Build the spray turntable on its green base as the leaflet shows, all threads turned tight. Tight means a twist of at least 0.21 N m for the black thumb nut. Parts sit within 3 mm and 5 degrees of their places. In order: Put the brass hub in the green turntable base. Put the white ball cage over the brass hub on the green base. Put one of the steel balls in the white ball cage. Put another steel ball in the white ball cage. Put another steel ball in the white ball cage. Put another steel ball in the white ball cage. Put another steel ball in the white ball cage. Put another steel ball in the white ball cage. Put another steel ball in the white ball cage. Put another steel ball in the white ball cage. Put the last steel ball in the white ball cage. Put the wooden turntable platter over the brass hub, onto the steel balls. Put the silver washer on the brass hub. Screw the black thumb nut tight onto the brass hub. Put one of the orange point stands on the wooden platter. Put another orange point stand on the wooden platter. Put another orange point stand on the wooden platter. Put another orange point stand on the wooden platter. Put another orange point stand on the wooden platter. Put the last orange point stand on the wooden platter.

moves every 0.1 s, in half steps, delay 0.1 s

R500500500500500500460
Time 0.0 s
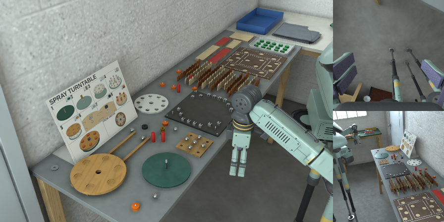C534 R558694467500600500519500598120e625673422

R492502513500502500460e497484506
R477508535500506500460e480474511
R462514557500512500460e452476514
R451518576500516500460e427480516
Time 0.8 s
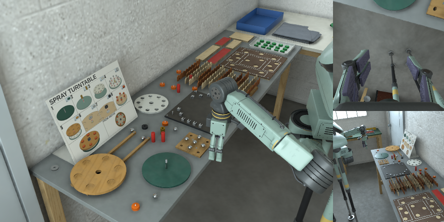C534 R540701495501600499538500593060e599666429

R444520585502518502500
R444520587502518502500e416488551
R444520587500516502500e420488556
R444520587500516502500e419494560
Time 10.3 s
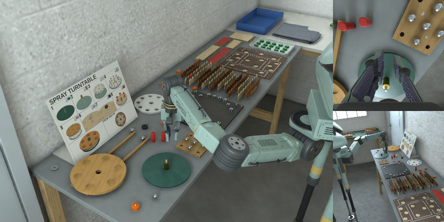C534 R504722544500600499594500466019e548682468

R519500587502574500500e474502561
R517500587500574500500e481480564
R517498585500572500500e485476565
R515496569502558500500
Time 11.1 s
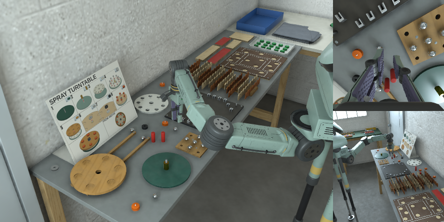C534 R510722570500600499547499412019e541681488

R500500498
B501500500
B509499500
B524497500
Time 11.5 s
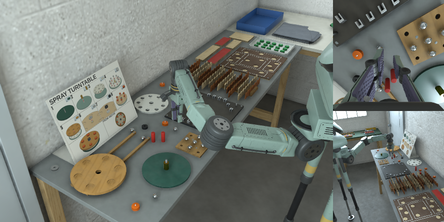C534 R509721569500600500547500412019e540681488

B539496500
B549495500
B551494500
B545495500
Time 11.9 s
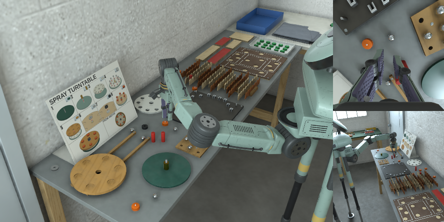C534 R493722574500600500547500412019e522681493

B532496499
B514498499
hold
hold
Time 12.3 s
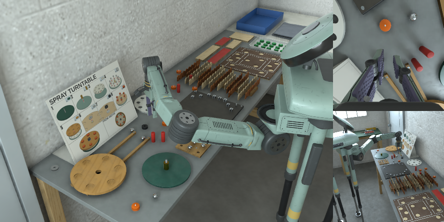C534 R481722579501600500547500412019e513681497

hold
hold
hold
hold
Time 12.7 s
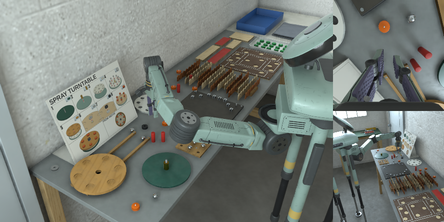C534 R482722578500600500547500412019e514681496

R503500521500518500500
R508502545500538500500
R513502566500554500500
R516502577500564500500e491504569
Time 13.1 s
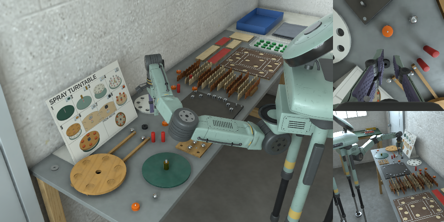C534 R484722587500600500524500403019e512682504

R519502583500570500500e494502576
R519502587502574500500e498504578
R519502587502574500500e502506579
R517502585502572502500e506504577
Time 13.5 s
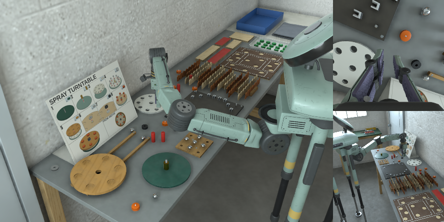C534 R488722605501600500470500405019e512683521

R517502583502570502500e508508580
R517504583500570500500e513508580
R517506585500572500500e519506583
R517508585502572500500e523506582
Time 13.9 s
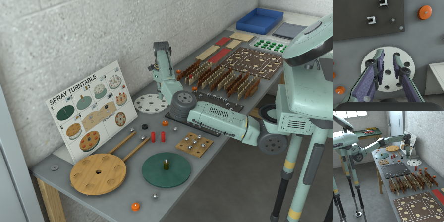C534 R492723626501600499421500438019e515684540

R516522577502566500500e525510572
R515536569502558502500
R509546542502536502500
R502544516502516500500e497534510
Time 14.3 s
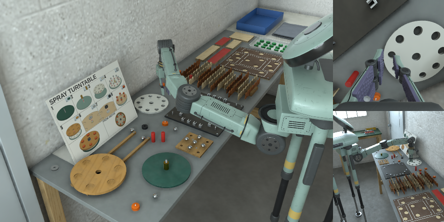C534 R494730638500600499405500468019e519688553

R498530502e494532503
R500518502e496526499
Re498514502
hold
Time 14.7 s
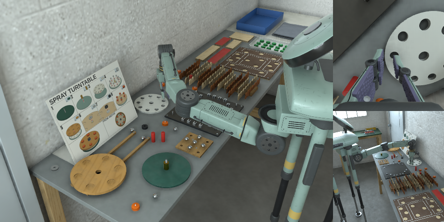C534 R494734638500600500405500470019e518693554

hold
R502512500
R504522503500502500500
R502522502
R500516502
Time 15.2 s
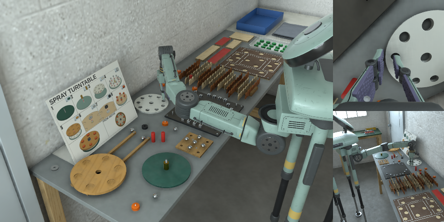C534 R495737639500600500404500471019e518695553

R500514500
R500514500
R500508500
hold
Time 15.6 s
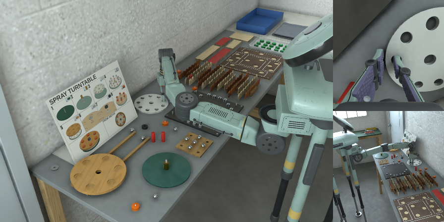C534 R495740639500600500404500471019e517697553

R500500500500500500481
hold
hold
hold
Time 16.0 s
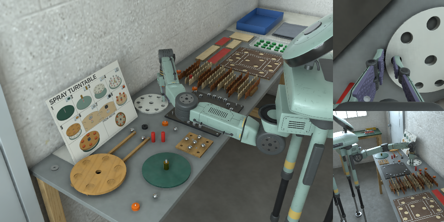C534 R495740639500600500404500471011e517697553

hold
hold
hold
hold
R500472498
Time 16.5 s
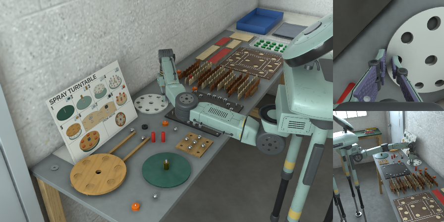C534 R495740639500600500404500471011e517697553

R503444494
R513422478500502502500e498456486
R524418457500506502500e490446456
R533442432500508500500e480452427
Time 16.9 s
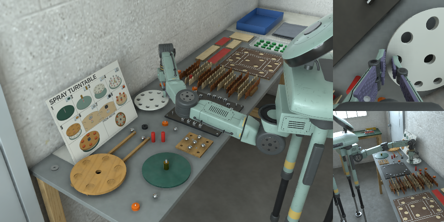C534 R497728636500600500404500472011e517689549

R542472413500508500500e473476404
R544490401498508500500e474492396
R540494396498506498500e484478391
R532496393498500498500e493476390
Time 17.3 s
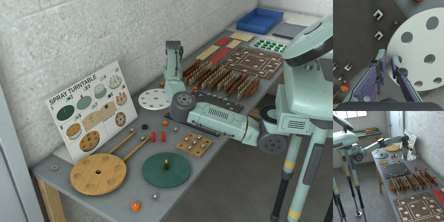C534 R505722617499600501403499478011e512684526

R524498392498494498500e496492393
R510498394498486498500e502498397
R496498393498480500500e508500398
R484496395498472500500e513502401
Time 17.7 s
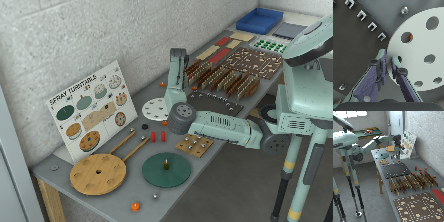C534 R509722594500600501404500471011e512683503

R473498402498466500500e518500410
R465498413498462500500e521500418
R466498425500462500500e521498434
R471498434498464500500
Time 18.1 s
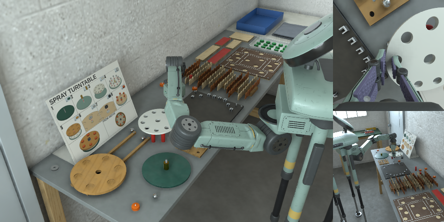C534 R502721572500600501417501445011e516683486

R472498436498462500500
R476496438500462502500e527486449
R481496443500462502500e537462448
R487496448498464502500e536460456
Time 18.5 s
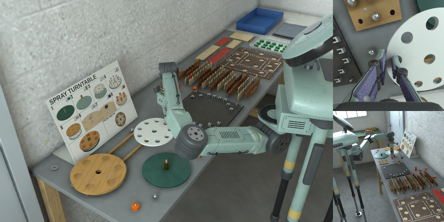C534 R498721560500600501433501426011e522680474

R487498450498464502500e529478462
R489498450498464500500e525492463
R492498453498464500500e525494465
R494498455498464500500e525494467
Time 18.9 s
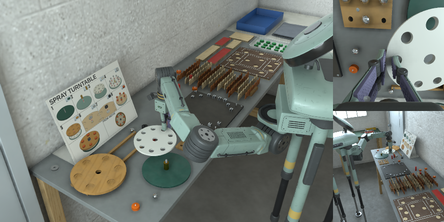C534 R495721549500600500456500410011e528677466

R494498457498464502500e526492469
R496498457498464502500e526494469
R498498457498464500500e528490469
R498496457500462500500e528490471
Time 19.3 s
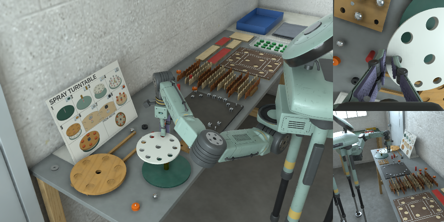C534 R494721540500600500482500402011e534676459

R499498460498462500500e528490473
R499506462498464500500e528494473
R499516466498470500500e523498477
R499528480498482500500e512508483
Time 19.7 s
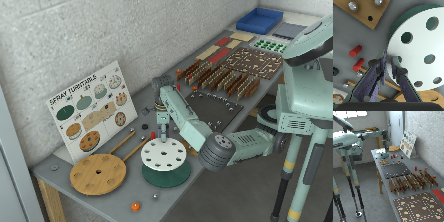C534 R494721531500600500509500400011e540675454

R501538494e504514488
R502526500e499512496
R500508500e501504496
Re500498500
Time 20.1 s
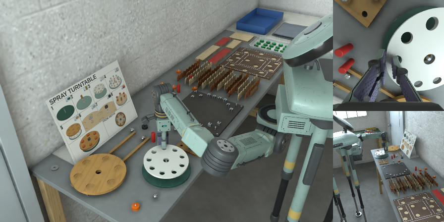C534 R494727530500600500514500401011e540677452

hold
hold
R500500500498500500500
R502500502494500499500
R502500502492500497500
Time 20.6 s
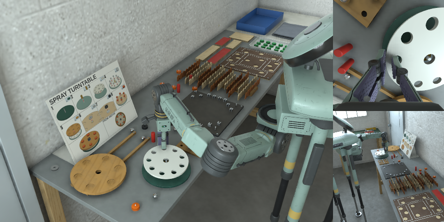C534 R494728530500600499514499401011e539677453

R500500502494500497500
R500500500494500499500
R502502500494500499500
R502506502494500499500
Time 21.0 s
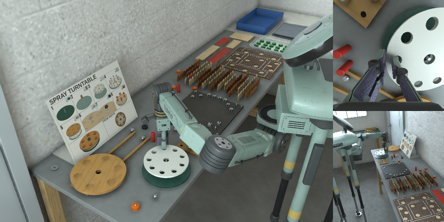C534 R494728530501600494514494401011e538675455

R500510500
R500514500
R500518500e498504500
R500528500e498506498
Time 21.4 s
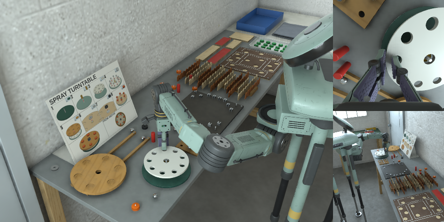C534 R494731530502600493514493401011e537676456

R500534500e496512497
R500532500e496514497
R500526500e496510499
R500514500
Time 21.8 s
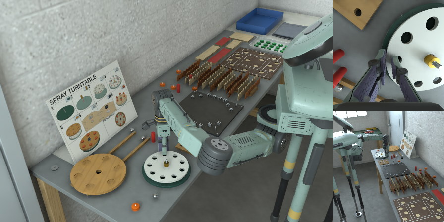C534 R494737530502600493514493401011e536679455

hold
hold
R502502500500500500510
R502502500500500500507
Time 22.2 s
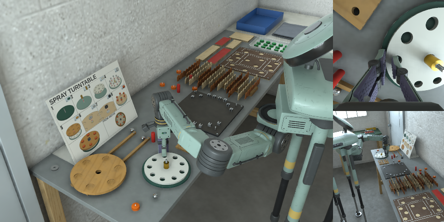C534 R494738530502600493514492401011e536679455

hold
hold
hold
hold
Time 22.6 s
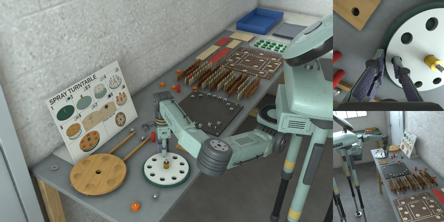C534 R494738530501600493514492401018e536679455

R500478502
R501452506500498500500
R505432521502490500500e502462518
R511430540502482500510e496454530
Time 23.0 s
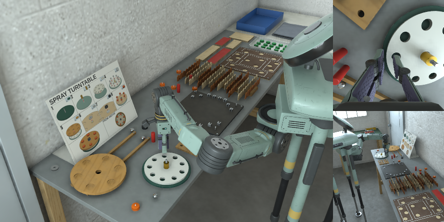C534 R495730532502600493517493402018e537675457

R516448559502474502500e487458541
R519476569502468502500e472488541
R520494575504466503500e462510543
R520500575504466503500
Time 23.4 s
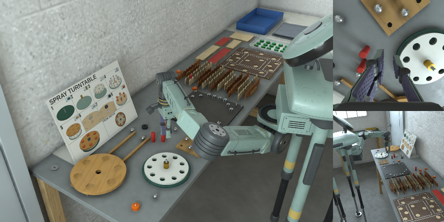C534 R499722546501600495539495408019e531671466

R520500573504466503500
R520500573504466501500e465510550
R520504577504466501500e463514554
R518512575504466501500e473502553
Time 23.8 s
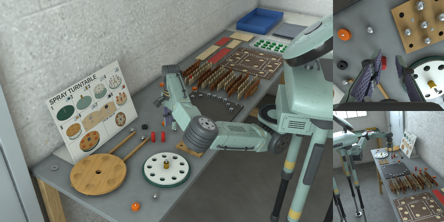C534 R503723565501600498563498423028e524672477

R519528567504470503500e476508547
R517544555504476503500e469538538
R510550534502484500500e473546523
R502544512e487528508
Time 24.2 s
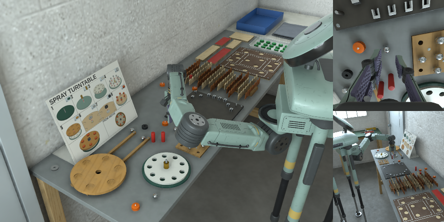C534 R506731574500600500574500433028e518677485

R500524502
hold
hold
hold
R500512500
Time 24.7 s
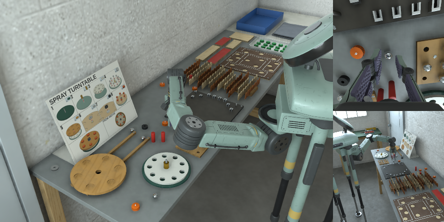C534 R506734575500600500575500433028e518678485

R502524500
R502526500
R500518500
R500510500
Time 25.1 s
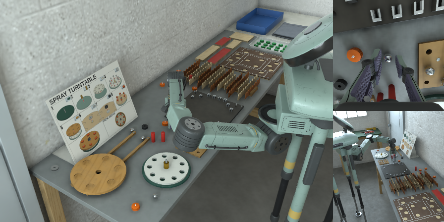C534 R506738575500600500575500433028e517681485

hold
hold
R500500500500500500472
hold
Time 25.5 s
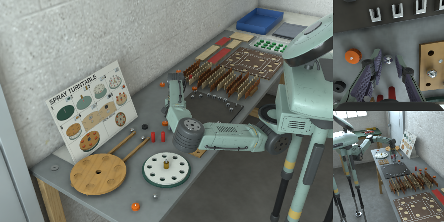C534 R506739575500600500575500433026e517681485

hold
hold
hold
hold
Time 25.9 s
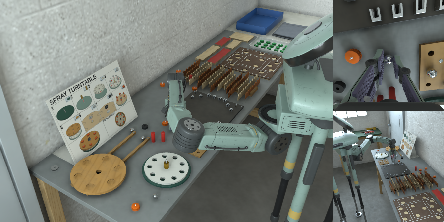C534 R506739575500600500575500433018e517681485

hold
hold
R500474500
R498444498500498500500e508474499
R492424483500490500500e518460488
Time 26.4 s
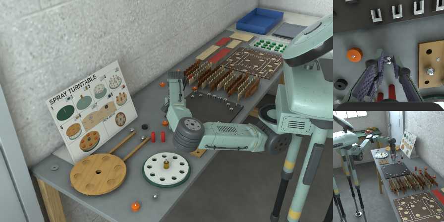C534 R506734575500600500575500434018e518679485

R485420464500482500500e526458473
R475442442500474500500e528476455
R471472428500468500500e530492443
R468492421500464500500e534494440
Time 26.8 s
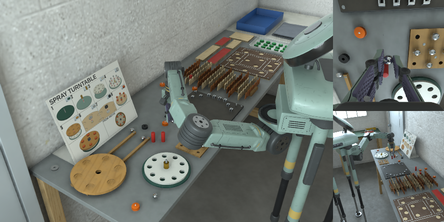C534 R502721563500600500586500449018e524673476

R468500421500464500500e534498444
R468502421498464500500e533500448
R468500421498464500500e532500454
R468500423500464500500e536498454
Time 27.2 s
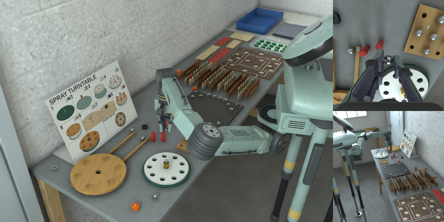C534 R495721546500600500597500474018e531673464

R470500423500464500500e536498456
R470500421498464500500e534500460
R468500421498464500500e533498466
R468502423500464500500e533500468
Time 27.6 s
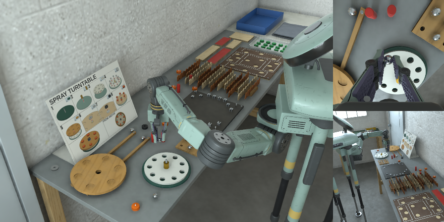C534 R487721527500600500600500505018e539673455

R468504423500464500500e530502472
R470516425500466500500e526506473
R473528432498468500500
R482538455498478500500
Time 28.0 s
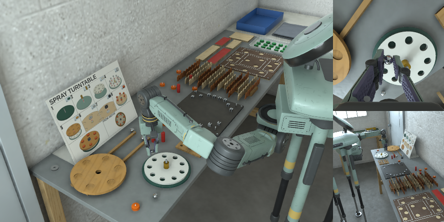C534 R482724513501600501596499527018e545675449

R491542477500488502500
R497530494
R500516498
hold
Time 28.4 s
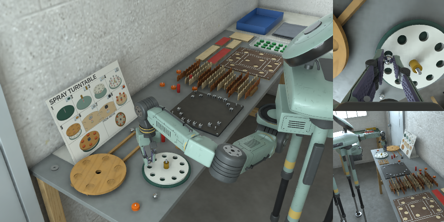C534 R480731510500600500595500532018e545678447

hold
hold
R498512500
R498524500e498506500
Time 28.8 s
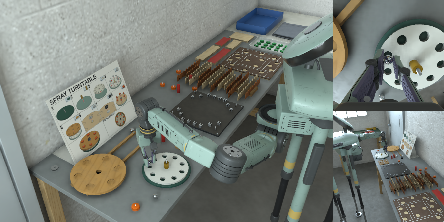C534 R480732510500600500595500532018e545679447

R500526500
R500518500
R500510500
hold
